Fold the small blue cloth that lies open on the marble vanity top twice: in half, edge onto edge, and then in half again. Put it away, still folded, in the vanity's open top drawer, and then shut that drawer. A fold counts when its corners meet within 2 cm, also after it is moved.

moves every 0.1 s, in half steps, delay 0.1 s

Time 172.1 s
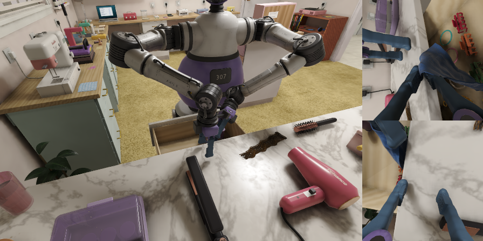C538 R519627368500600500528500404057e451545403 L531631387453543423475577559001e621558431

hold
hold
hold
hold
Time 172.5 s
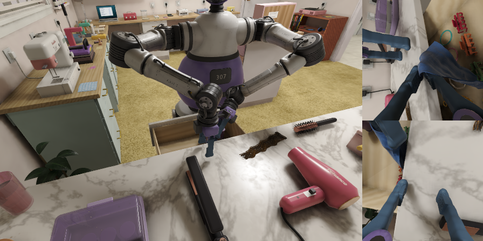C538 R519627368500600500528500404057e451545403 L531631387453543423475577559001e621558431

hold
hold
hold
hold
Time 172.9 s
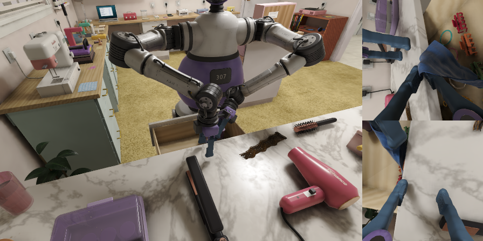C538 R519627368500600500528500404057e451545403 L531631387453543423475577559001e621558431

hold
hold
hold
hold
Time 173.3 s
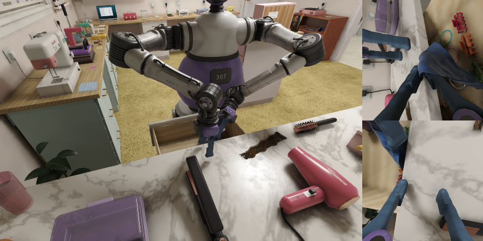C538 R519627368500600500528500404057e451545403 L531631387453543423475577559001e621558431

hold
hold
hold
hold
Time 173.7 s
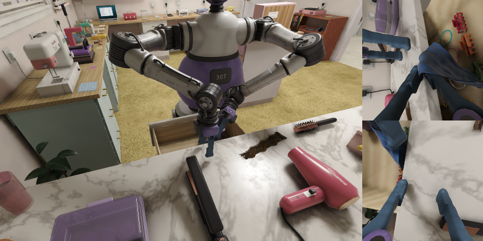C538 R519627368500600500528500404057e451545403 L531631387453543423475577559001e621558431

hold
hold
hold
hold
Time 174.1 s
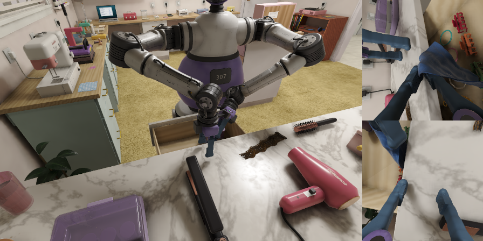C538 R519627368500600500528500404057e451545403 L531631387453543423475577559001e621558431

hold
hold
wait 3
R497498500500500497500 L500496500
R487488500502500490500 L500482503500504497500
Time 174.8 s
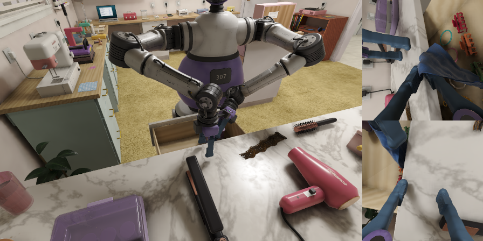C538 R519627368500600500528500404057e451545403 L531631387453543423475577559001e621558431

R473478499504500483496 L500464506499508496500
R459464498508500475500e429498531 L500452506499508496500
R450454500510500465493 L500448506500510494500
R450452500512500461500 L500448503498512494500
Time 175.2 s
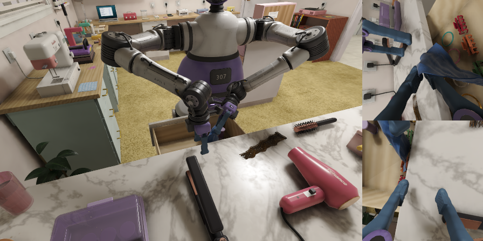C538 R513622368512599504528500404053e441545407 L531624388451544425480578559001e622551431

R455454499513500460500 L499448498498514494500
R466458497513500460500 L499444496498520494500
R475460498513500460500 L499436496496524493500
R479462500513500460500 L500432494495528491500
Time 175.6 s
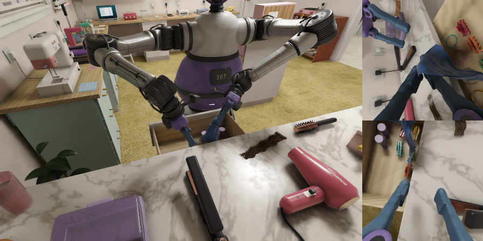C538 R504612368541590512528500404050e425549417 L530612388444546430490580560001e625538434

R482464500511500460500 L499432493495528491500
R484466500510500463500e480516520 L499434490495528491500
R486468499511500467500e486512514 L501440489496530493500
R490476498509500474500e491512508 L505446478496532493500
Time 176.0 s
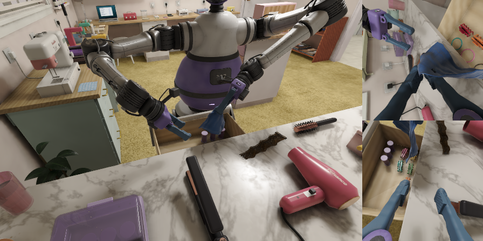C538 R499604368566573520528500404050e418554423 L530597387434547441508582557001e628524439

R494486500506500482500e494508505 L506454466495532494500
R497492500502500490500 L505464456493532495500
L508476454493530495500
L509482458495524494500
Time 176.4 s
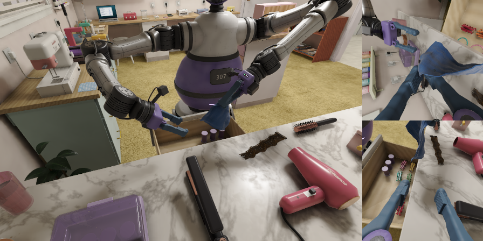C538 R498600368576561523528500404050e416556424 L531587380424549457525583549001e633522442

L507488471496518495500
L503494485499512498500
hold
hold
